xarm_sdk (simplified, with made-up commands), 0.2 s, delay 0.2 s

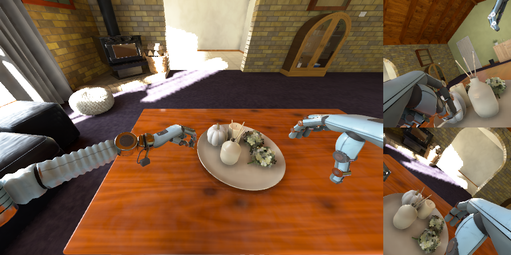R 518 -300 283, 0 0 -100, 100 0 0, 108, tips 16 23 126, 25 155 127, 7 155 127, -11 156 122, -28 156 103. L 694 8 126, 2 -50 -86, -59 69 -42, 0, tips 15 -88 123, 25 -93 126, 6 -94 126, -10 -65 58, -22 -62 51. Camera 310 0 527, 78 0 -63, 0 -100 0
right.set_servo_cartesian([518.2, -300.2, 282.9, -179.9, 0.2, 90.1])
right.set_gripper_position(850)
right.move_thumb(16.1, 22.8, 126.3)
right.move_index(24.9, 155.2, 127.3)
right.move_middle(6.5, 155.2, 127.3)
right.move_ring(-11.4, 155.9, 122.4)
right.move_little(-28.0, 155.9, 103.0)
left.set_servo_cartesian([694.0, 8.0, 125.9, -154.2, -16.5, -147.1])
left.set_gripper_position(0)
left.move_thumb(15.4, -87.9, 123.3)
left.move_index(24.8, -93.5, 126.1)
left.move_middle(5.5, -94.2, 126.2)
left.move_ring(-10.0, -64.8, 57.8)
left.move_little(-22.0, -62.4, 51.1)

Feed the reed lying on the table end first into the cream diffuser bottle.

right.move_middle(6.6, 155.1, 127.3)
right.move_ring(-11.4, 155.8, 122.5)
left.set_servo_cartesian([685.8, -18.9, 177.1, -146.6, -28.2, -140.0])
left.move_thumb(18.0, -101.6, 116.4)
left.move_index(22.7, -84.8, 123.1)
left.move_middle(5.5, -85.0, 122.2)
left.move_ring(-9.9, -64.5, 58.1)
left.move_little(-21.4, -62.3, 50.8)
